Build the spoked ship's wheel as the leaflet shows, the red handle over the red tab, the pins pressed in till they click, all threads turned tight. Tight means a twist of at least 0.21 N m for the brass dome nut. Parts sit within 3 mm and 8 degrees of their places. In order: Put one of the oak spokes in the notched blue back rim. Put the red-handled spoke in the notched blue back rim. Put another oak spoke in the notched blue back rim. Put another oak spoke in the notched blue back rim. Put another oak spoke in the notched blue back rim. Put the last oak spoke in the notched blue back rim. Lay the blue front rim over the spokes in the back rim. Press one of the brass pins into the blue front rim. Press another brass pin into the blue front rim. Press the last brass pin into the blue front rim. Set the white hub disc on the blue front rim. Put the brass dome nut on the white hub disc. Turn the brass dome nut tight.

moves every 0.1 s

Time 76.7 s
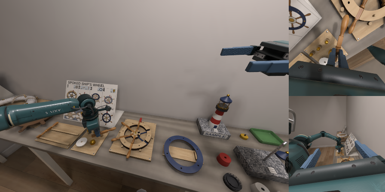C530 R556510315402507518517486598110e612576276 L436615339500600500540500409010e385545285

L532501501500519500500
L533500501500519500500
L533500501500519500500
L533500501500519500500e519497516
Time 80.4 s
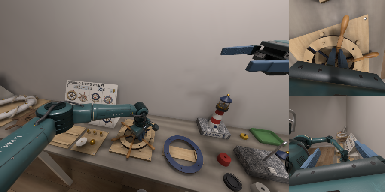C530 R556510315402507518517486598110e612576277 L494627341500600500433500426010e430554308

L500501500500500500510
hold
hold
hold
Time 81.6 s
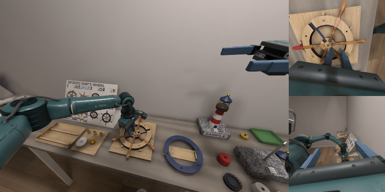C530 R556510315402507518517486598110e612576276 L481615342505600497448500415023e415548305

L454498503497482495500
L455499503497482495500
L454501502498482494500
L455500503499482494500
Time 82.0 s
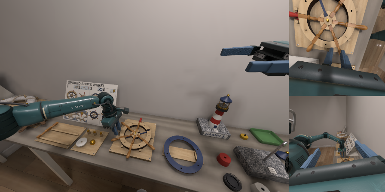C530 R556510315402507518517486598110e612576276 L458615343516599497476501403023e398548296

L454500503499482495500
L454500503498482494500
L454499504499482494500
L454499504500482494500
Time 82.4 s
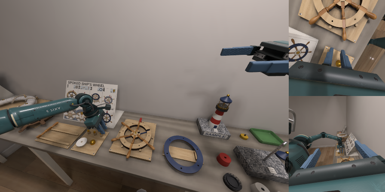C530 R556510315402507518517486598110e612576276 L441614345524597500499500400023e385549285

L454500503501482495500
L454500503501482495500
L455499504501483494500e483496476
L454500504501482494500e485497476
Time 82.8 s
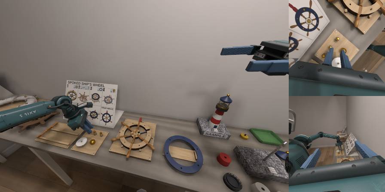C530 R556510315402507518517486598110e612576276 L419614346532594509529500404023e376549274

L454499504502482495500
L454500503502482495500
L454500503503482495500
L454500504503482495500
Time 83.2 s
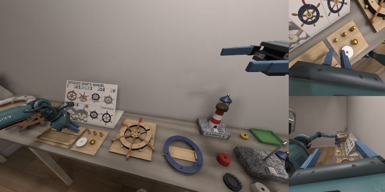C530 R556510315402507518517486598110e612576276 L399614348535591522553500415023e371549264

L454499504504482495500
L454499504504482495500
L454499503504482496500
L454500504504482496500
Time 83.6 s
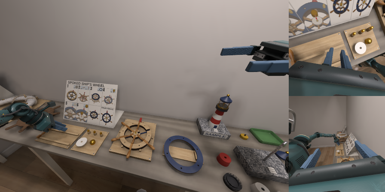C530 R556510315402507518517486598110e612576276 L379613349533587536574500433023e368550257

L453500504505482497500
L454500504505482497500
L454500503505482497500
L453500503505482497500
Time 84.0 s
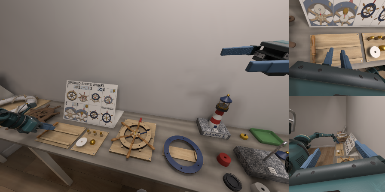C530 R556510315402507518517486598110e612576276 L359613351526582551589500455023e367551254

L454502504506482498500
L457506504506483499500
L464511503504486499500
L477515502503491499500
